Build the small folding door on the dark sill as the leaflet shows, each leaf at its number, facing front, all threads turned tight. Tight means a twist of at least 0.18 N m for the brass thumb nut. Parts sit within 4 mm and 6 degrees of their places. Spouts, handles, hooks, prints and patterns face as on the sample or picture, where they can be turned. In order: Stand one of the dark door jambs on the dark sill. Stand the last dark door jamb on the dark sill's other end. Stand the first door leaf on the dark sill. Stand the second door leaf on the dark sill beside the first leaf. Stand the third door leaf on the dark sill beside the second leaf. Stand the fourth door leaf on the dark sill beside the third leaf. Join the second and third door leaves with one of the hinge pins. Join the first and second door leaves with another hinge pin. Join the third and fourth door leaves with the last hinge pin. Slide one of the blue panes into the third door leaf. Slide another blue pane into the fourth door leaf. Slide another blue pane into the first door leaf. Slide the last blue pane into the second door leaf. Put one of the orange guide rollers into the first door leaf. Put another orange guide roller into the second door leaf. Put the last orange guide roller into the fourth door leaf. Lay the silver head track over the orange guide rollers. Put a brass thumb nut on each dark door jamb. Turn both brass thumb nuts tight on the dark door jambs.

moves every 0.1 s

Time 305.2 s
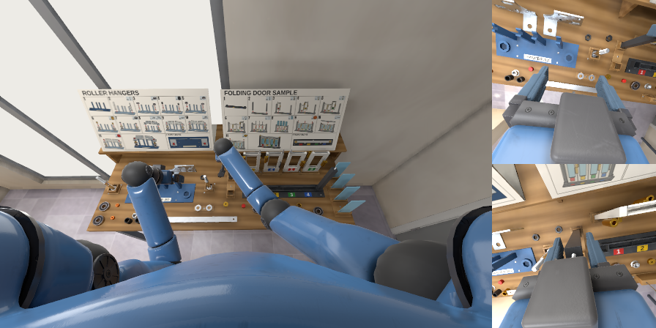C558 R478694375500594534600500500046e523637289 L420670337500592539600500500094e445654248 E500558

hold
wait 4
R500499500500500500460
R500499500500500500460
R500500500500500500460
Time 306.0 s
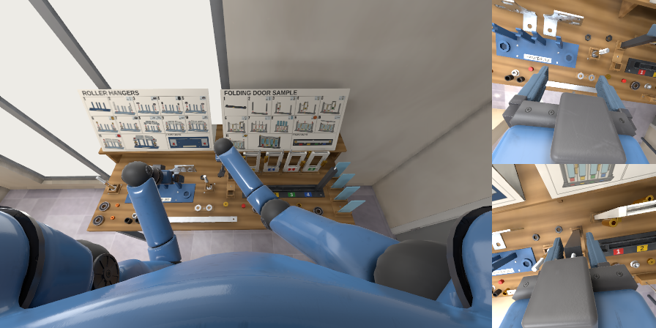C558 R478694375500594534600500500046e523637289 L420670337500592539600500500094e445654248 E500558

hold
hold
R500499499500500500463
hold
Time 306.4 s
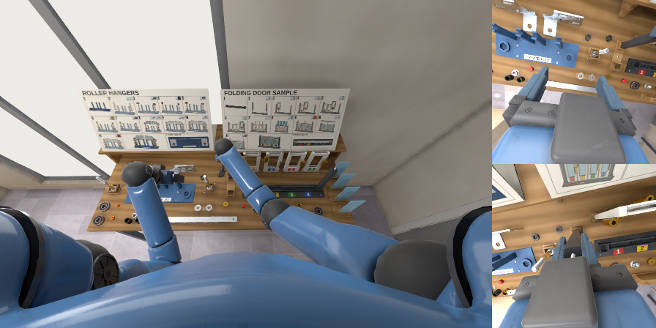C558 R478694375500594534600500500028e523637289 L420670337500592539600500500094e445654248 E500558

hold
R500497500
R500492500
R500484500
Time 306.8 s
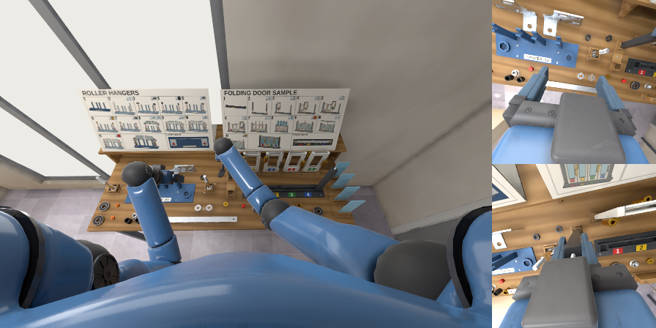C558 R478692375500594534600500501028e523637289 L420670337500592539600500500094e445654248 E500558

R500476500
R501474499
R504478497
R509486493
